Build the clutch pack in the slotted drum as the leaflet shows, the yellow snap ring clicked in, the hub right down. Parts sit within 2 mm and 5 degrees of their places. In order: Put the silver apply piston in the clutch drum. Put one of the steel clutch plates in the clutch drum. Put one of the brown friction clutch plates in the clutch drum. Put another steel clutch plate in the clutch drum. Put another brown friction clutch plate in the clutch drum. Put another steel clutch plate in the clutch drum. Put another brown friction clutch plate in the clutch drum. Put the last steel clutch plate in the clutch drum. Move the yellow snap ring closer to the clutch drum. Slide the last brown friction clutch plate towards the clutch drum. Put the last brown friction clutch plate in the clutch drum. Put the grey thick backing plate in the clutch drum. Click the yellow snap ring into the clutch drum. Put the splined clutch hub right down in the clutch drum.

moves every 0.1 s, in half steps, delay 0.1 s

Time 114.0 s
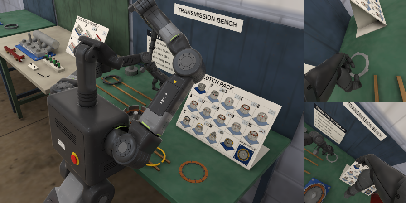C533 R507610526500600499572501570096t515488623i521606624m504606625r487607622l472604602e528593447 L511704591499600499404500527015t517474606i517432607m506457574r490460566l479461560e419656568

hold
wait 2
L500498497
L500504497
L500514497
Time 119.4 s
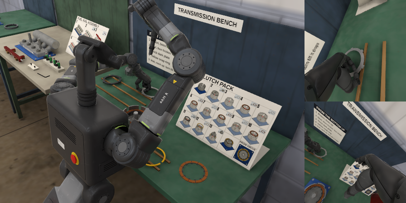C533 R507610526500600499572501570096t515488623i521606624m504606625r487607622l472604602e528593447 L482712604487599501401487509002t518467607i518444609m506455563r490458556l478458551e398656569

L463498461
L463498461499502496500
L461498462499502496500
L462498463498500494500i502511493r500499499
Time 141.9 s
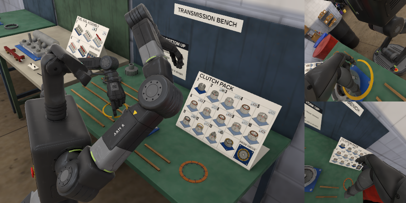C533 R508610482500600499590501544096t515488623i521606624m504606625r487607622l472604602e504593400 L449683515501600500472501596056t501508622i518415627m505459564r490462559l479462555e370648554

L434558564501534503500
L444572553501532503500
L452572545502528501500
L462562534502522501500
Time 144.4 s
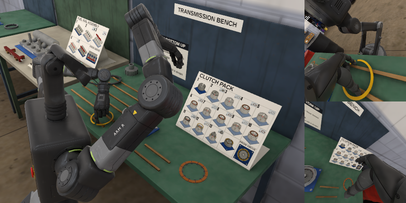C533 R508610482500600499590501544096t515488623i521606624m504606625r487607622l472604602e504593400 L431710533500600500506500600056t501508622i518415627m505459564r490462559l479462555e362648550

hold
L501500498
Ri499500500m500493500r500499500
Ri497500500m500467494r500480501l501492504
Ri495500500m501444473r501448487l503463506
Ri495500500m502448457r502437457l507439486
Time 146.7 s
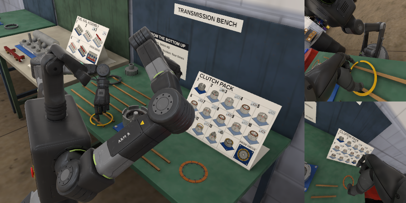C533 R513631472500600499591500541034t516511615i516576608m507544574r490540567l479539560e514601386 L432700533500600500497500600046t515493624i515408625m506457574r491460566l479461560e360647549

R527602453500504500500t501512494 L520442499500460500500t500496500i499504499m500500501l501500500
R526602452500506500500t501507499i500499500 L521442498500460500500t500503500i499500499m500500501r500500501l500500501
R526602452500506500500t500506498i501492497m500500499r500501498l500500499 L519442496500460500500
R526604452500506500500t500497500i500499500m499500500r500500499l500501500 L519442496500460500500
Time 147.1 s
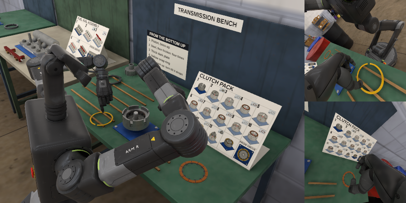C533 R519653463500600500593500537019t517522607i517569608m507544574r490540567l479539560e521611377 L436688533500600500470500595035t515487624i515418625m506456574r490460566l479461560e357647547

R526602452500506500500t500501499l501500500 L519444496500458500500
R526602452500506500500t500503499i500499500 L521444498500458500500
R527602453500506500500t501514496i502489495m500500497r500501498l500500498 L521442498500460500500
R526602455t501502500i500501500m500500501r500501500l500500501 L521442498500460500500
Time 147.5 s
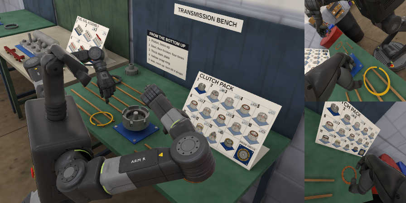C533 R524674454500600500594500534015t517525606i517566607m506544574r490540566l479539559e526623369 L440677533500600500443500582033t515486624i515420625m506456574r490460566l479461560e356647547

R526600455500504500500t500498501r500500501l500500501 L521442498500460500500
R524598455500506500500m500500502 L521444498500460500500
R519586462 L521444498500460500500
R514570473500504500500 L519446496500460500500
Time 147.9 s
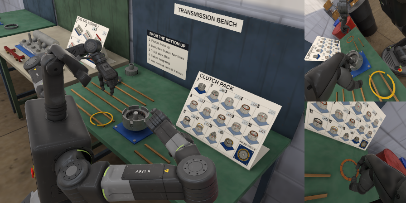C533 R529695445500600500595500530015t517526606i517568607m506544574r490540566l479539560e528634362 L445666533500600500422500563033t515486624i515420625m506456574r490460566l479461560e358647548

R509548484 L517452497500466500500
R506532492 L514460497500472500500
R502514497 L508472498500480500500
L507482497500488500500
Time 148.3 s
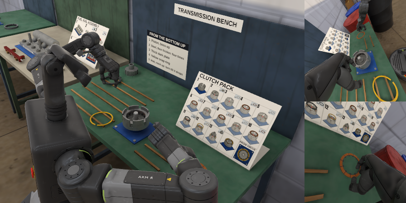C533 R531704442500600500596500529016t517525606i517568607m506544574r490540566l479539560e529639360 L448657533500600499410500544033t515486624i515420625m506456574r490460566l479461560e361646549

hold
L501496498501498498500
hold
L499498497
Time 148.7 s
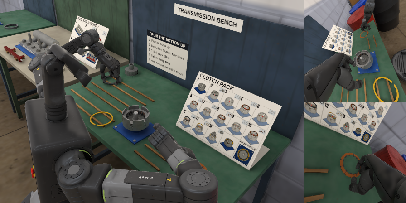C533 R531704442500600500596500529016t517525606i517568607m506544574r490540566l479539560e529639360 L448655533501600500408501540033t515486624i515420625m506456574r490460566l479461560e361646550

hold
hold
R502498497
hold
hold
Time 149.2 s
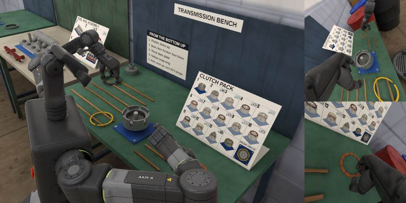C533 R531704442500600500596500529016t517525606i517568607m506544574r490540566l479539560e528638360 L448655533501600500408501540033t515486624i515420625m506456574r490460566l479461560e361646550

hold
R501510498
R503522499
R503540502502500501500
R503548502
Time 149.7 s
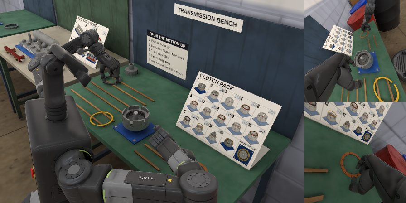C533 R531708443500600500596500529016t517525606i517568607m506544574r490540566l479539560e529641361 L448655533501600500408501540033t515486624i515420625m506456574r490460566l479461560e361646550

R503542499
R501526498
R499510497
R499504497
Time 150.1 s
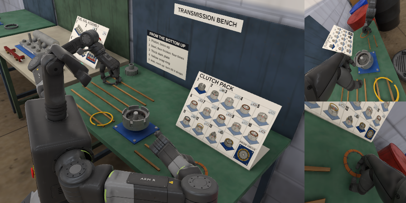C533 R531715443500600500596500529016t517525606i517568607m506544574r490540566l479539560e529645362 L448655533501600500408501540033t515486624i515420625m506456574r490460566l479461560e361646550

hold
hold
R498502499t500502500i500498500
R498506499t500504500i500495500
hold
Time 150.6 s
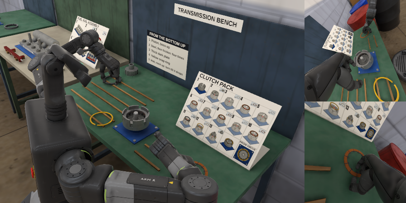C533 R531716443500600500596500529013t517527606i517566608m506544574r490540566l479539560e529645362 L448655533501600500408501540033t515486624i515420625m506456574r490460566l479461560e361646550

Rt501504500i501495500
Ri501495500
Ri501495500
Rt500502500i500495500
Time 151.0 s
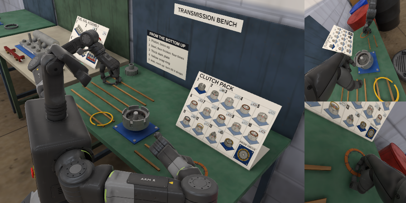C533 R531716443500600500596500529006t518531606i518560608m506543574r490540566l479539560e529645362 L448655533501600500408501540033t515486624i515420625m506456574r490460566l479461560e361646550

Rt500503500i500495500
Rt500504500i500495500
Rt500504500i501495500
Rt500504500i500501500
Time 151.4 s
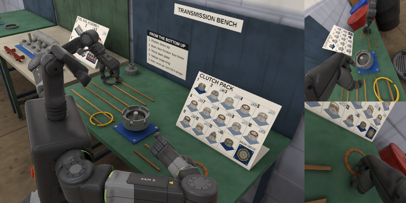C533 R531716443500600500596500529000t518534607i519556608m506543574r490540566l479539560e529645362 L448655533501600500408501540033t515486624i515420625m506456574r490460566l479461560e361646550

Rt500500499i500499499
Rt500502498i500496498m500500499r500500498l500500499
Rt500504497i501493496m500500497r500500497l500500497
Rt501506497i502493496l501500497
R501496498499500502500t501507497i502492496m500500497r500500497
R501494498499500504500m500500497r500500497l501501497
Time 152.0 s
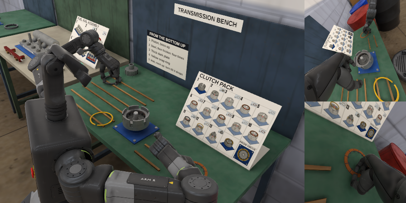C533 R531716443500600500596500529000t518534606i519555608m506544571r490540564l479539557e529645362 L448655533501600500408501540033t515486624i515420625m506456574r490460566l479461560e361646550

R503488499497500508500m500500497
R502486497496500512500i500493496m500500497r500500497
R503484499496500512500m500500497r500500497l500500498
R500484500496500512500
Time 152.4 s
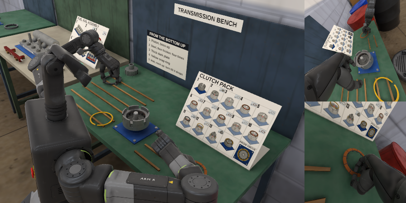C533 R531714443493600498595507529000t518534607i519555608m506544568r490540560l479540555e529643361 L448655533501600500408501540033t515486624i515420625m506456574r490460566l479461560e361646550

R496488509499500509500m500500497r500501497l500500498
R494492520499500504500
R487496533
R483498542m500501498r499501499l500501499e506494551
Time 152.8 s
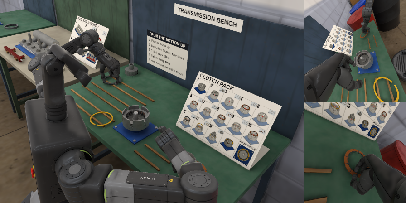C533 R530712446488599497595512529000t518534607i519555608m506544564r491541557l479540552e530642366 L448655533501600500408501540033t515486624i515420625m506456574r490460566l479461560e361646550

R483500546e505494557
R481498548
R481498548r500502499l500501499
R480498547
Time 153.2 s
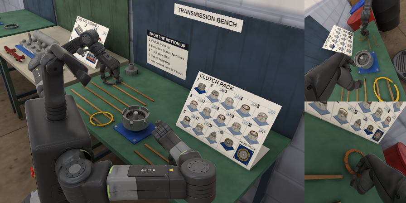C533 R526712456488599496595512529001t518534607i519555608m506545563r490541557l478541552e531642377 L448655533501600500408501540033t515486624i515420625m506456574r490460566l479461560e361646549

R483498546
R483498546
R481498548
R480498547
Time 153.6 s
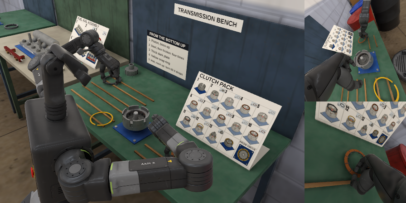C533 R523712466488599496595512529001t518534607i519555608m506545563r490543556l478542551e530642388 L448655533501600500408501540033t515486624i515420625m506456574r490460566l479461560e361646549

R478498546
R476498545
R468498536
R460498526
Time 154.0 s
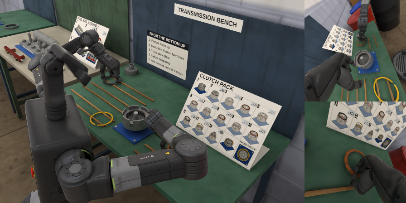C533 R518712475488599496595512529001t518534607i519555608m506545563r490543556l478542551e528643398 L448655533501600500408501540033t515486624i515420625m506456574r490460566l479461560e361646549

R453498519
R452498510
R452498496
R455498481
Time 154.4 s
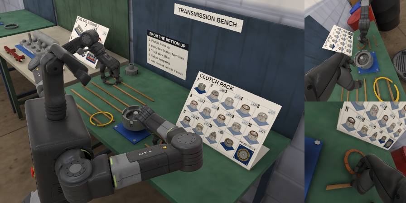C533 R509712479488599497595512529001t518534607i519555608m506545563r490543556l478542551e526644404 L448655533501600500408501540033t515486624i515420625m506456574r490460566l479461560e361646550

R457498470
R459498464
R461498461
R462498459
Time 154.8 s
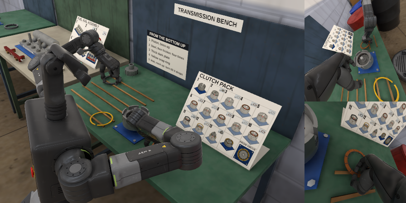C533 R500712473488599497595512529001t518534607i519555608m506545563r490543556l478542551e526643404 L448655533501600500408501540033t515486624i515420625m506456574r490460566l479461560e361646550

R461498461501500498500
R461498461501500496500
R463498465502500494500
R467500467502500494500
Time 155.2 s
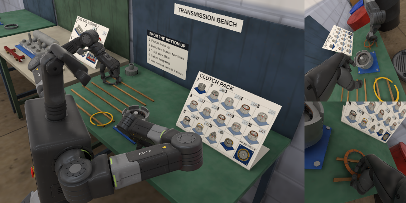C533 R492712465490600498595510529001t518534607i519555608m506545563r490543556l478542551e526643404 L448655533501600500409501540033t515486624i515420625m506456574r490460566l479461560e361646550

R474500475501500496500
R482502480501500496500
R491504489501500491500
R496506495502500490500
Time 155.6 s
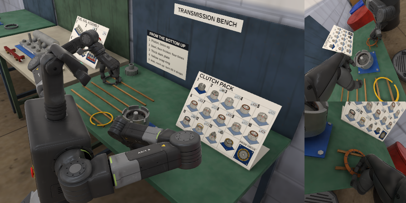C533 R487712461495600499596506529001t518534607i519555608m506545563r490543556l478542551e525644406 L448655533501600500408501540033t515486624i515420625m506456574r490460566l479461560e361646550

R498504499
R499502497501500496500
R501500498
hold
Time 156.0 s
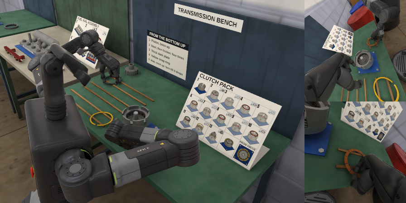C533 R487713461500600500596500529001t518534607i519555608m506545563r490543556l478542551e524644409 L448655533501600500408501540033t515486624i515420625m506456574r490460566l479461560e361646550

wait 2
Rt500504498i501496498 Lt500497500i501503500l500500499
Rt499500500i500499500 Lt500487499i501512499m500500498r500500498l500500498
Rt500499500i500501500 Lt500495500i500504500m500500499r499500500l500500499
Rt500498500i500502500 Lt500501500i500498500m500500501
